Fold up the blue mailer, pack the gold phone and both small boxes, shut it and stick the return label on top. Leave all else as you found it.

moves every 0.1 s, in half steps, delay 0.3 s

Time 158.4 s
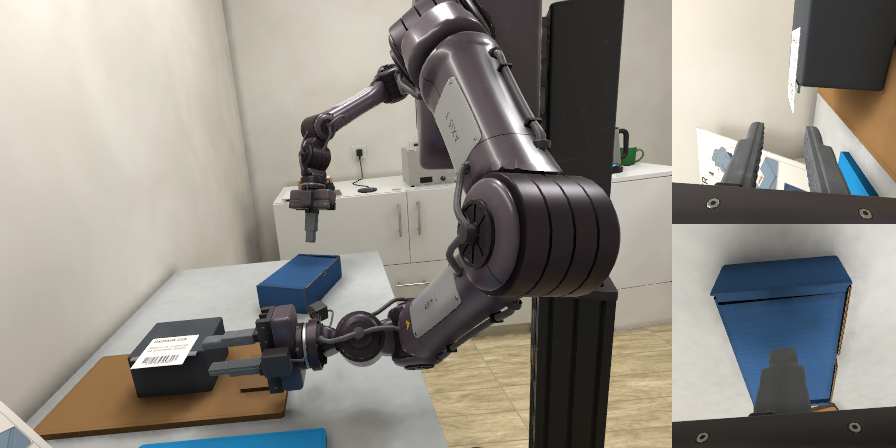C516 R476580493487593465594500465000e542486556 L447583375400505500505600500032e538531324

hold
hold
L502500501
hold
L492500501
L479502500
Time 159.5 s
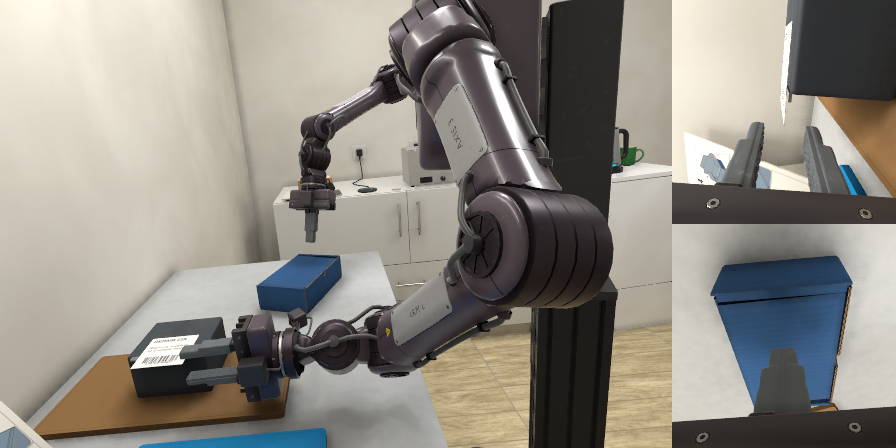C516 R476580493487593465594500465000e542486556 L438586375400505500505600500032e539535328

hold
L502500501
L500498500500500500469
hold
hold
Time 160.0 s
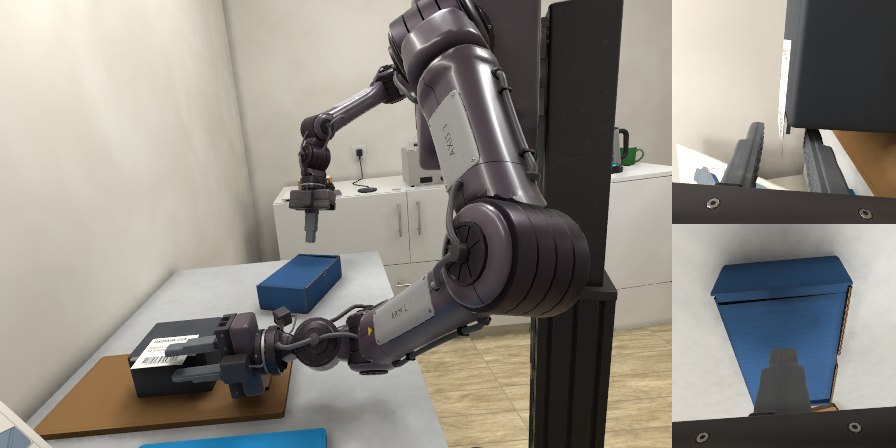C516 R476580493487593465594500465000e542486556 L433586378400505500505600500032e537537330

L503498500
hold
hold
hold
L503496500
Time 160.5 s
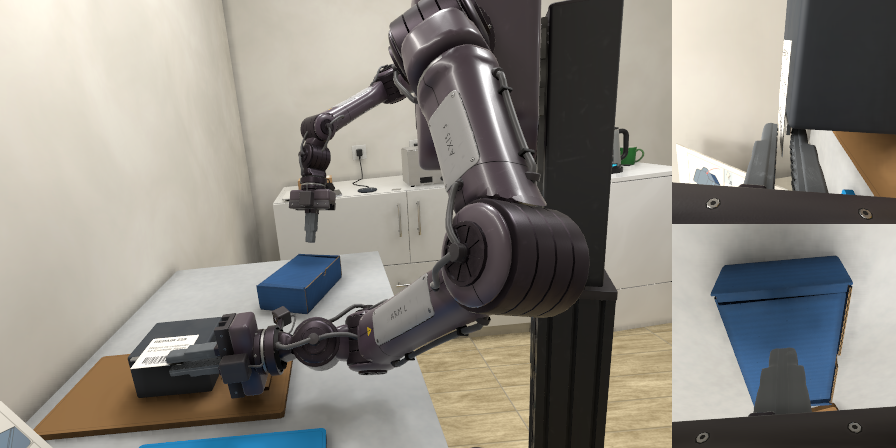C516 R476580493487593465594500465000e542486556 L433586378400506500506600500004e537537330

L503488497
L502474494
L504466493
L504462493e490476481
L502464491e487476481
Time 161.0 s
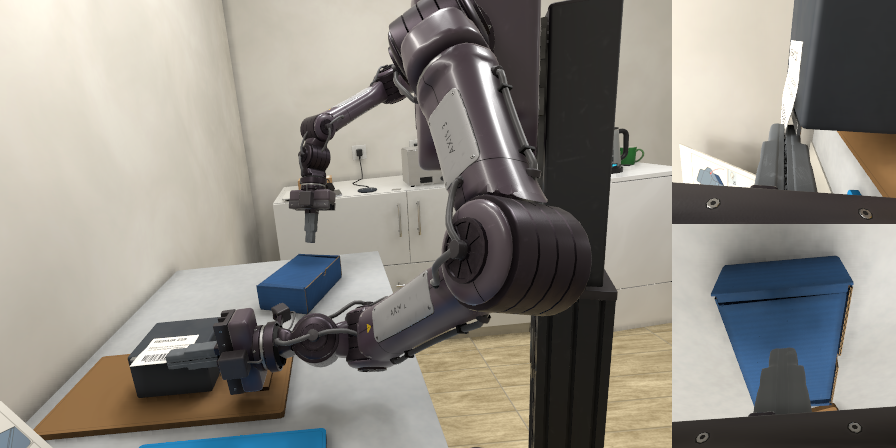C516 R476580493487593465594500465000e542486556 L433584378400506500506600501000e537537329

L501478496
hold
hold
hold
hold
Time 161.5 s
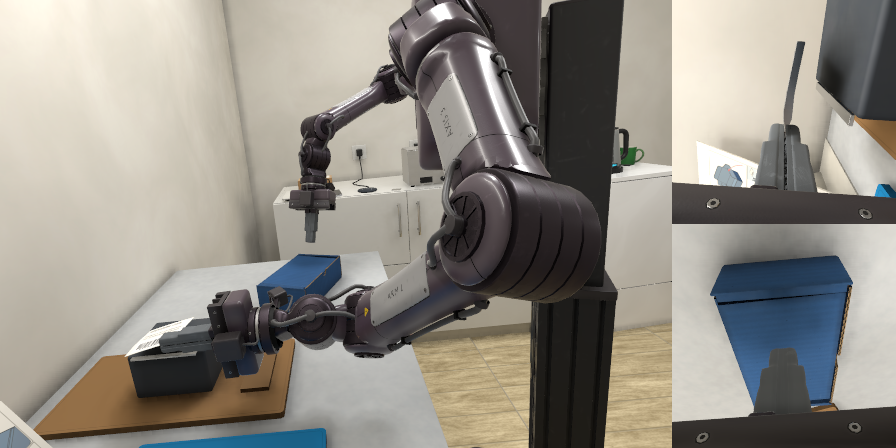C516 R476580493487593465594500465000e542486556 L433576376400506500506600500000e535531324

hold
L504498501
hold
L504498501
hold
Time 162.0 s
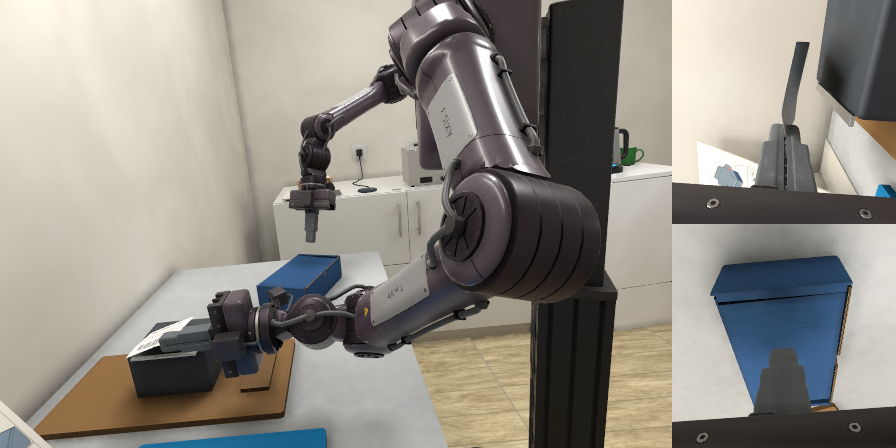C516 R476580493487593465594500465000e542486556 L433576376400506500506600500000e535531324

hold
L508496515499502502500
L516494534499504502500
L528492560497506500500
L537490583497510500500
L542490596497512500500
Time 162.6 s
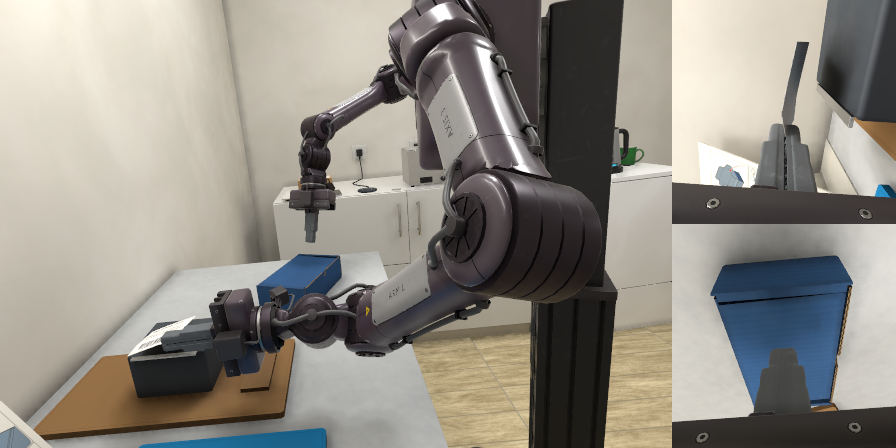C516 R476580493487593465594500465000e542486556 L433576377400505501505600500000e535531325

L543490599497514500500e507532532
L544488600496514502500e504534535
L544490600496512502500e508536540
L543494599497512500500
L543496599497514500500
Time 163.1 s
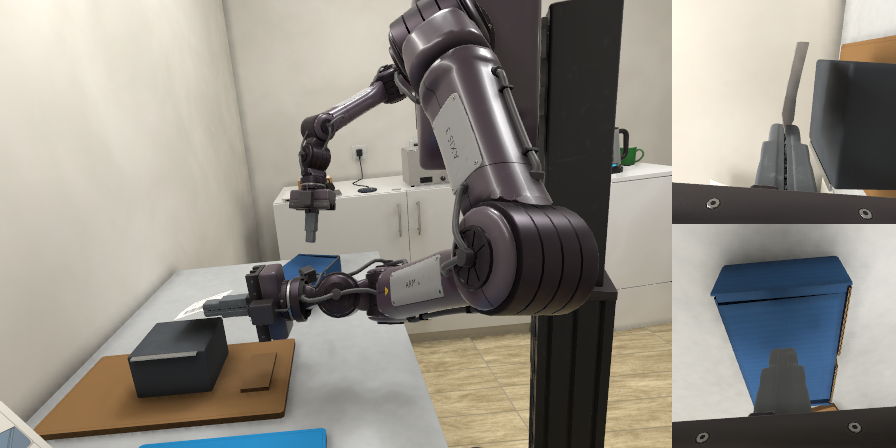C516 R476580493487593465594500465000e542486556 L443574399401505510505600497000e539539331

L545500598497514500500
L544502597497514500500
L544504597497514500500e506532555
L543506599499512502500e502530559
L543508599496512502500
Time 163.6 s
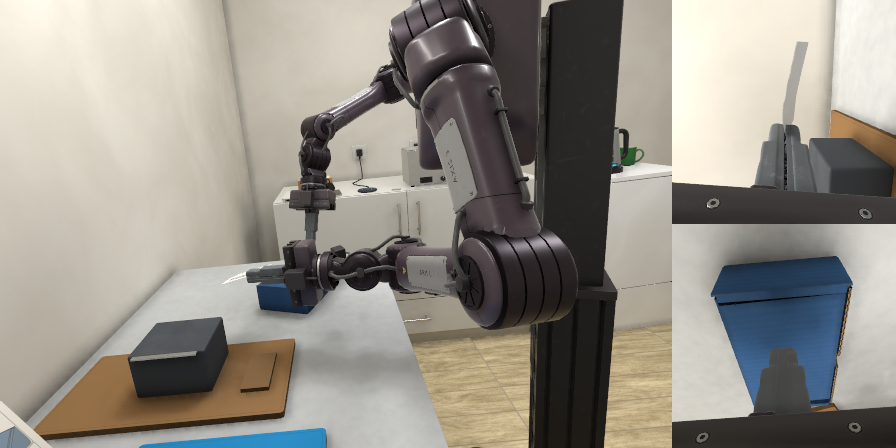C516 R476580493487593465594500465000e542486556 L454573426402505521504600493000e542548344

L544508597496514502500
L544512594494514500500
R501498496 L540518583490510502500
R497502485 L528526557485508506500
R490508471 L514534530478506508500e490508528
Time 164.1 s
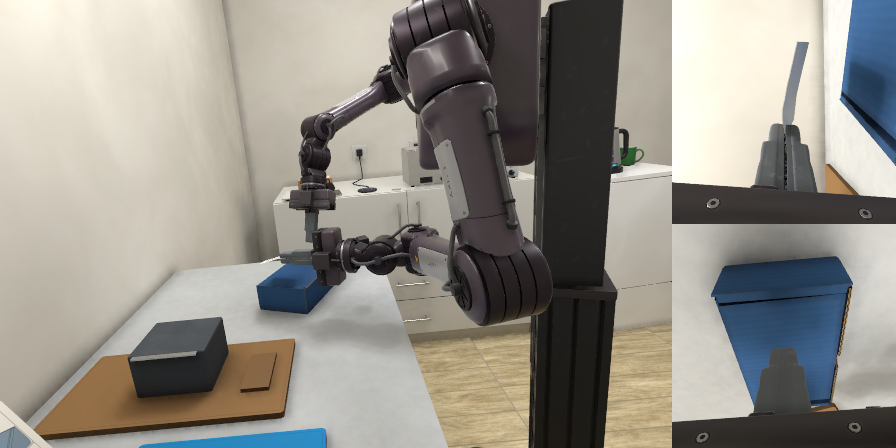C516 R476580493487593465594500465000e542486556 L465574451405505531502599490000e545556360

R482516450 L506536508479502506500e489506517
R479524438 L501532498485500506500
R486530454500502500500e464516475 L501528496
R497534479e476514482 L501520496
R501530496500500500500 L503510500
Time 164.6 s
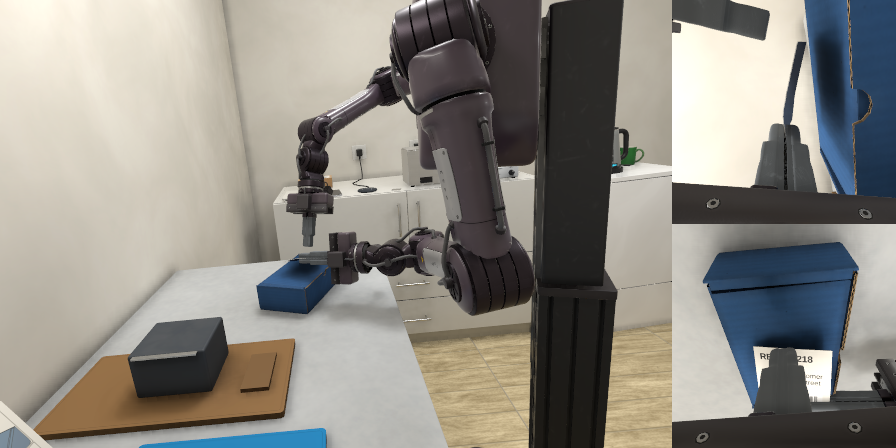C516 R474582488487593465594500465000e537488553 L472582468407506537496597474000e545559371

R503524500
R503518500
R501514498
hold
R503512500 L500500494
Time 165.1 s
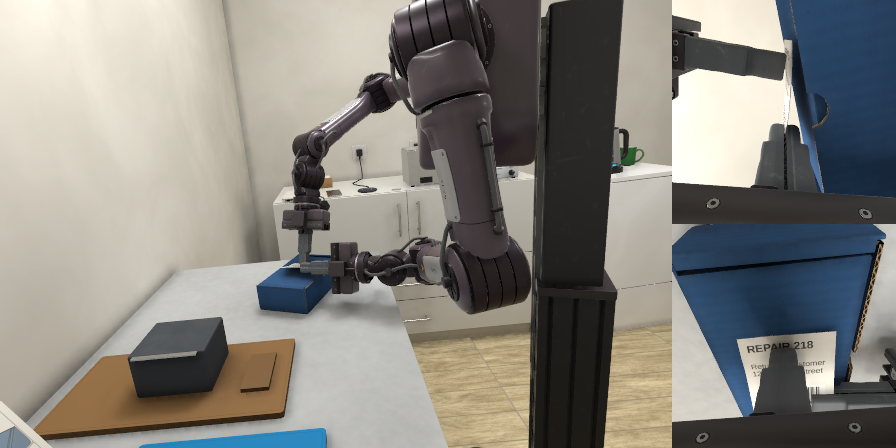C516 R472591481487593465594500465000e531492549 L472587468407506537495596471000e546559373

hold
hold
L500496494500500500510
L498494496
L500494494
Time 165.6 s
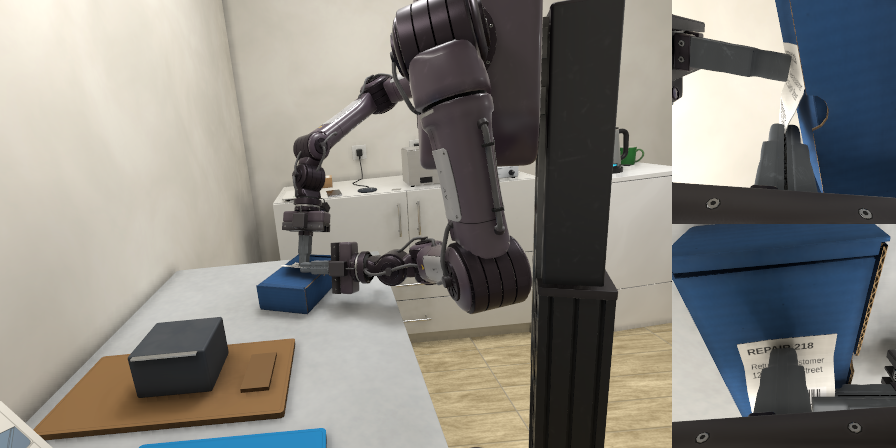C516 R472591481487593465594500465000e531493549 L472587468407506537495596471000e545559373

L500492494
hold
R503512500 L504498495
L514498493
R503510500 L529498488
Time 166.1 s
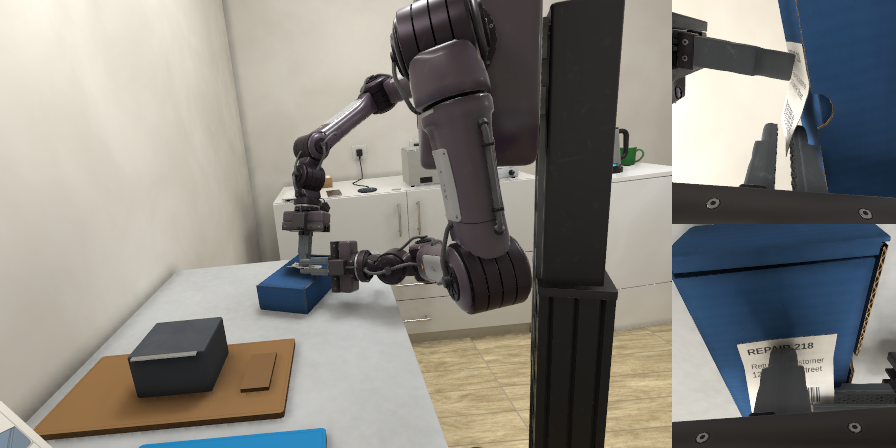C516 R471591481487593465594500465000e531493549 L472586468407506537495596471010e545559372

R503500497 L541494482
R499488492 L548488480500500500514
R493484474 L557472475
R489488460 L564454473502500501520
R491502467 L552456476
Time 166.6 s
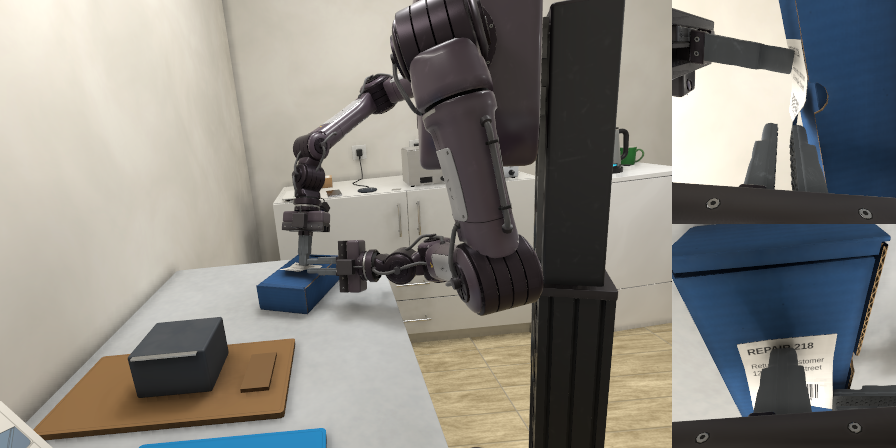C516 R471591481487593465593500464000e531492549 L478585466407506537495596471010e548558370

R496514483 L534470484
R498518496 L516484493
R502516501
R502514501
R502512501
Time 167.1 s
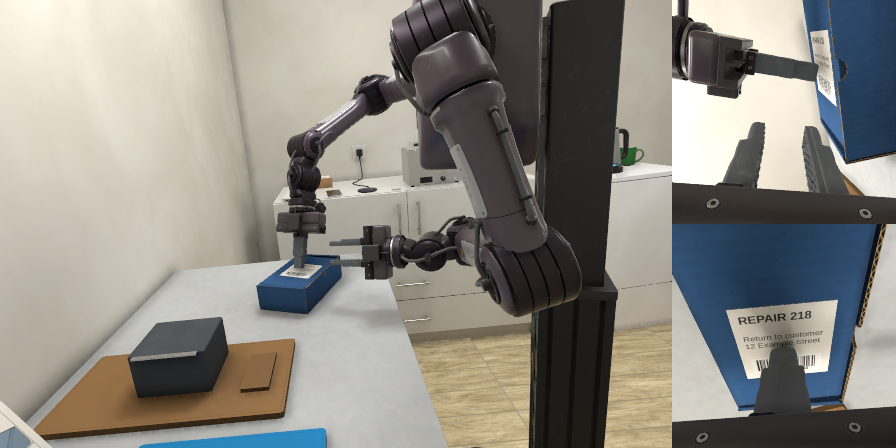C516 R469591475487593465594500465000e527494545 L491577460407506537495596471030e555555362

R500500500
R498488496
R492484478
R489490460e475498477
R491502467e475498477
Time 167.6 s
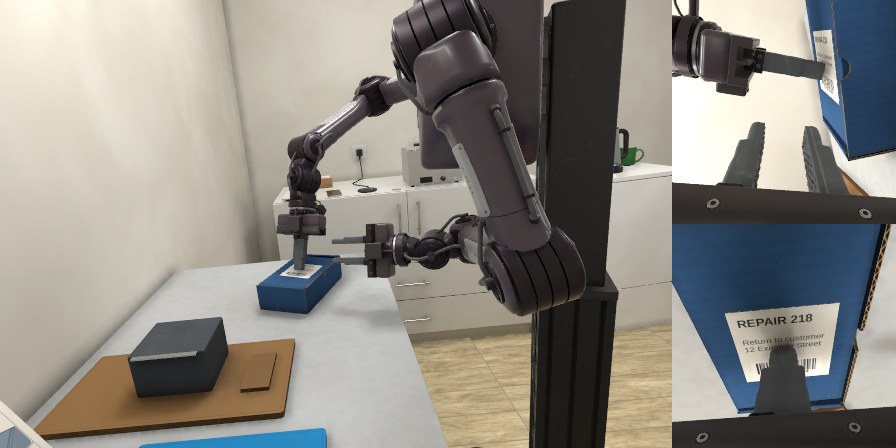C516 R469591475487593465594500465000e527494545 L492576460407506537495596471030e555554362

R496512483e488506487
R500518497e497512495
R503516500
R502514501
R502512501
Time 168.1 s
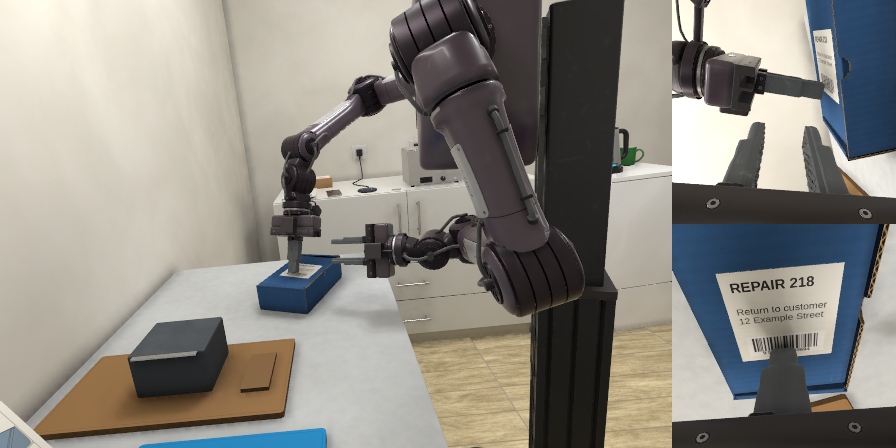C516 R467591469487593465593500464000e523494541 L491576460407506537495596471030e555555362

R502500501
R505482504501500498510
R513454516
R527432530500500500528
R544434547
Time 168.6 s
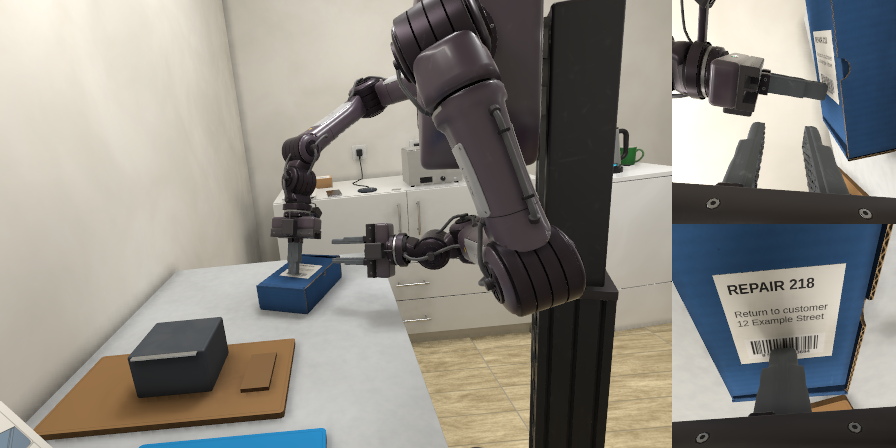C516 R467591468487593465594500465000e523495541 L492576460407506537495596471030e555555362

R552444559500500500540e564462551 Le499500502
R551452564500500500535e569466548
R545456559500500500527e567472538
R536468544
R523480525
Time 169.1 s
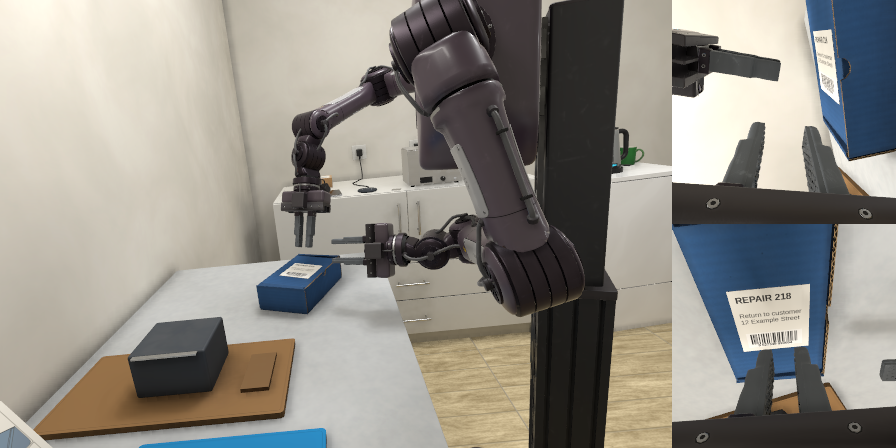C516 R475576479487593465593500464023e534486551 L492576460407506537495596471030e555554362

R509490511
hold
hold
hold
hold
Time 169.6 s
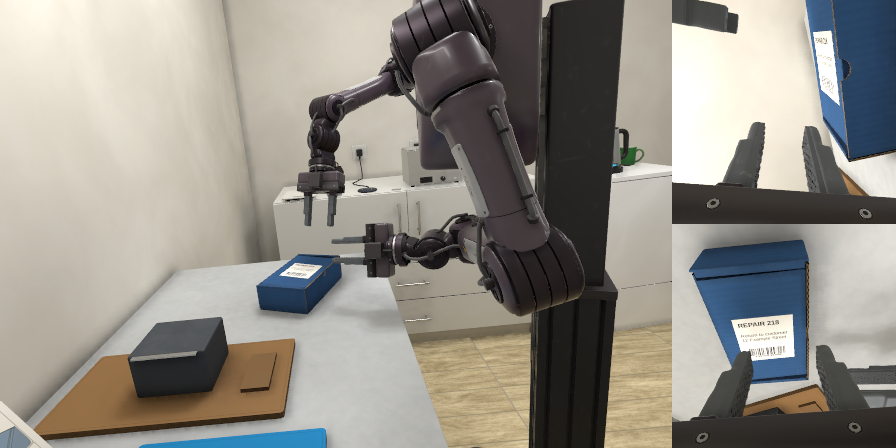C516 R483569489487593465593500464050e547482558 L492576460407506537495596471030e555555362

hold
R503498497
R504498495 L501500496
hold
hold
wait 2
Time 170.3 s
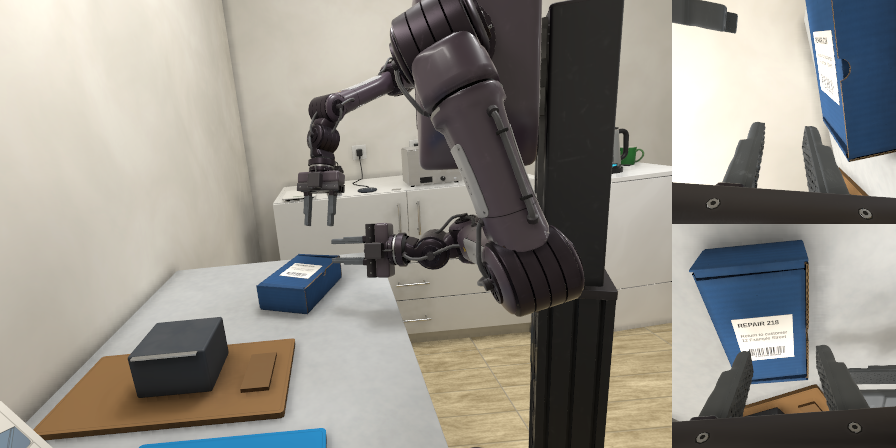C516 R483569489487593465593500464050e547482558 L492576460407506537495596471030e555555362

hold
hold
hold
hold
hold
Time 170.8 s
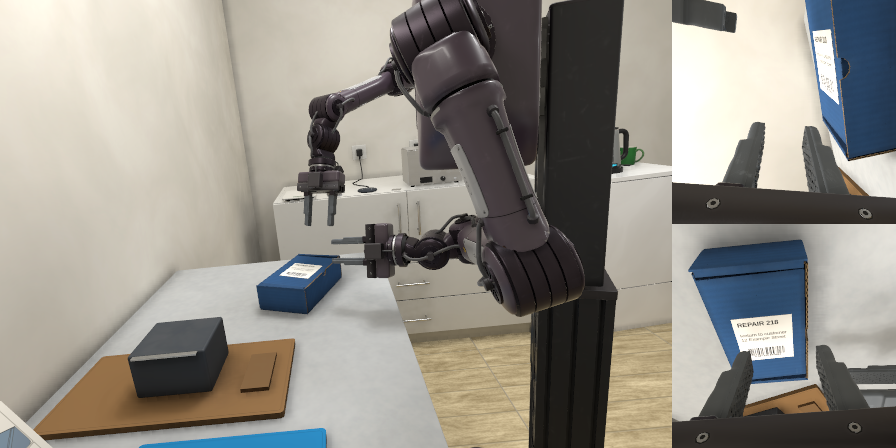C516 R483569489487593465593500464050e547482558 L492576460407506537495596471030e555555362

hold
hold
hold
hold
hold
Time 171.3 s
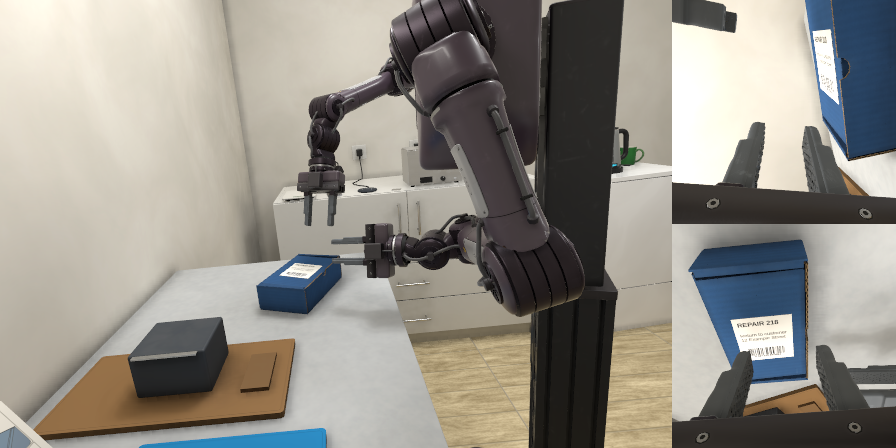C516 R483569489487593465593500464050e547482558 L492576460407506537495596471030e555555362

done
